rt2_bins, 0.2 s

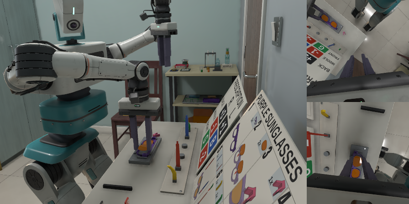R 419 -130 42, 0 0 -100, -98 -18 0, 34. L 388 190 272, 0 0 -100, -82 57 0, 29. Base. Camera 784 -831 438, -39 87 -29, 92 39 -6

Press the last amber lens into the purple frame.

0 126 127 126 128 128 126 195 128 128 128 128 128 128 197 128 128 128
